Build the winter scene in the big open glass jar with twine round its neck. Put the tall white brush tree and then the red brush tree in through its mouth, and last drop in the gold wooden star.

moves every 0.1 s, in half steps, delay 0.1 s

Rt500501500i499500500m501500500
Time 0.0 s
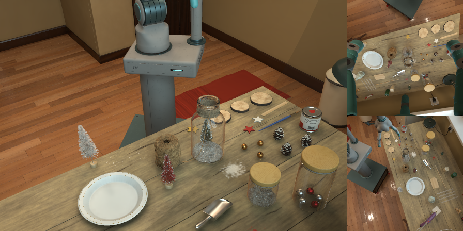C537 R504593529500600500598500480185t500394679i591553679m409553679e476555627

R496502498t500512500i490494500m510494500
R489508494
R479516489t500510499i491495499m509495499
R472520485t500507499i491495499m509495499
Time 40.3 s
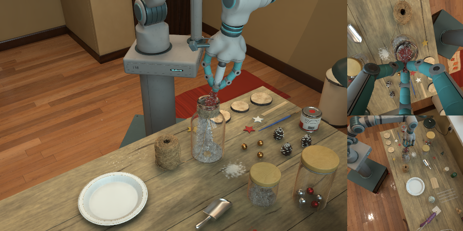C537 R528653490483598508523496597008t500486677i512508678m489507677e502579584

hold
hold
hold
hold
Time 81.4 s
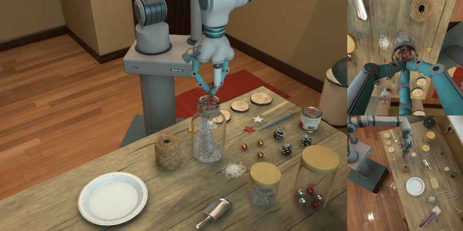C537 R525659493498600499485501599006t500487677i511507677m490506677e494570594

hold
hold
hold
Ri489492492m510493493
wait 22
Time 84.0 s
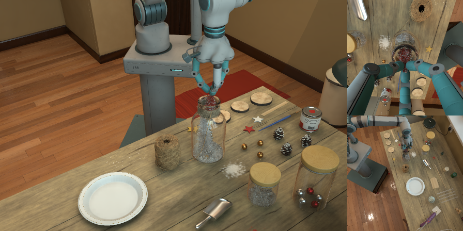C537 R525659493498600499485501599006t500487677i511507677m490506677e494570594

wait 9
R501500501
R501502501
R503504500
R503506500
R501508501
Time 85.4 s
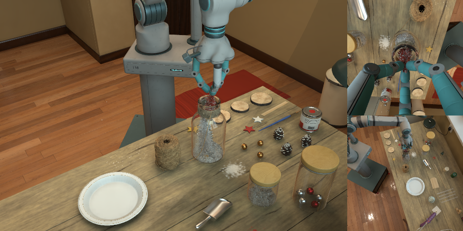C537 R525659493498600499485501599006t500487677i512506677m490506677e494570594

hold
R501510501
R500512503503500497500
R500500500500500500500
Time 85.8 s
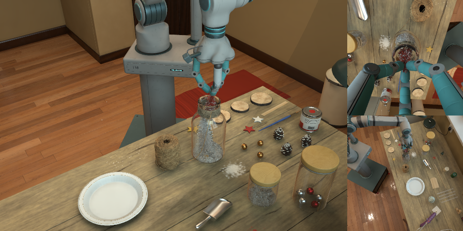C537 R525659493498600498485501599006t500487677i512506677m490506677e494570594

hold
R500500500
hold
hold
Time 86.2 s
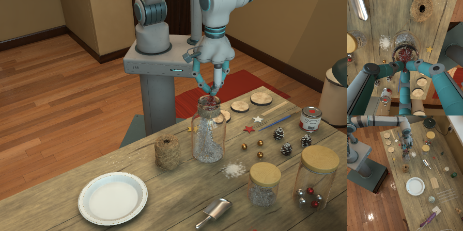C537 R525659493498600498485501599006t500487677i511506677m490506677e494570594

hold
hold
hold
hold
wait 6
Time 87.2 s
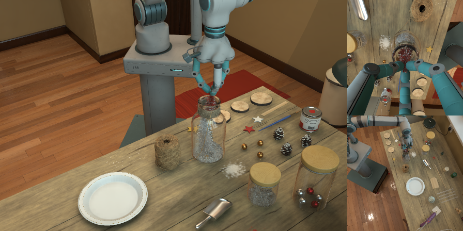C537 R525659493498600498485501599006t500487677i511506677m490506677e494570594

hold
hold
Ri488493493m509493494
hold
hold
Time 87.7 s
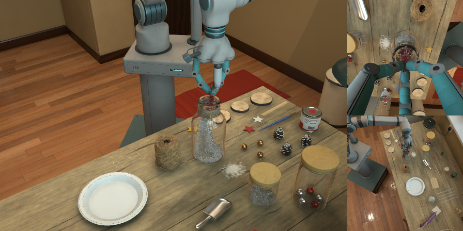C537 R525659493498600498485501599006t500487677i511507677m490506677e494570594

hold
hold
hold
hold
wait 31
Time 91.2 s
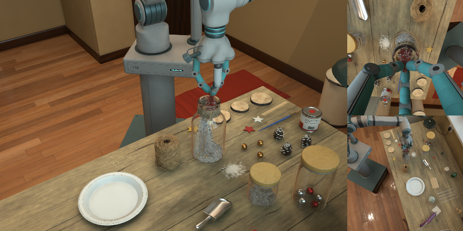C537 R525659493498600498485501599006t500487677i511507677m490506677e494570594

hold
hold
hold
hold
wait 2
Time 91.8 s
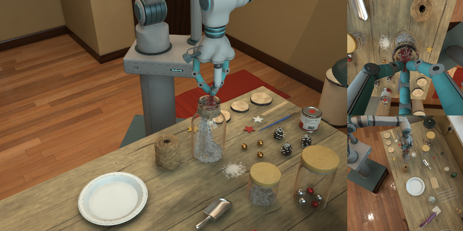C537 R525659493498600498485501599006t500487677i511507677m490506677e494570594

hold
hold
hold
hold
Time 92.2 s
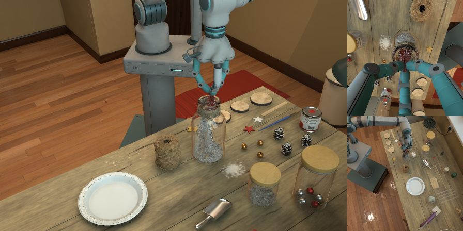C537 R525659493498600498485501599006t500487677i511507677m490506677e494570594

hold
hold
hold
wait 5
R500498500
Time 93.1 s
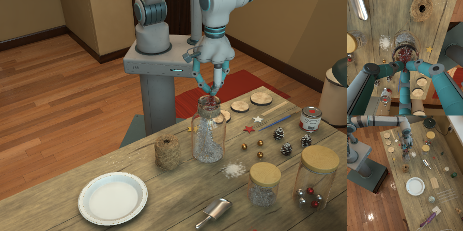C537 R525659493498600498485501599006t500487677i511507677m490506677e494570594

R500494500
R500490500
R500488500
R500484500
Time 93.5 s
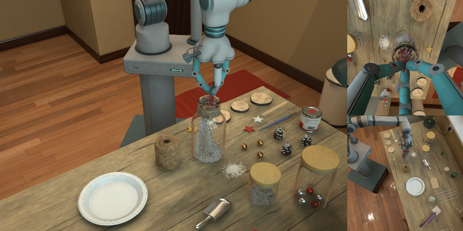C537 R525658493498600499485501599006t500487677i511507677m490506677e494570594

R500482500
R500488500t501509495i490493493m508496495
hold
hold
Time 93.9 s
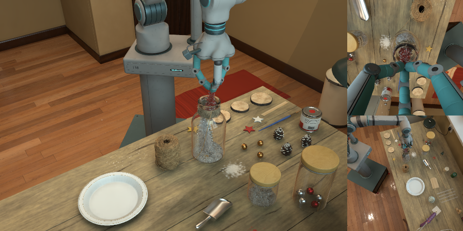C537 R525656493498600498485501599000t500489676i508506676m492504676e494570595

Rt501507496i493493494
hold
hold
hold
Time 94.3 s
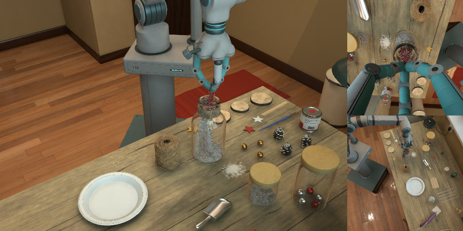C537 R525656493498600498485501599000t500489676i508506676m492504676e494570595

hold
hold
hold
Rt501508495i494492494m506497496
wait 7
Ri494491495m506498497
hold
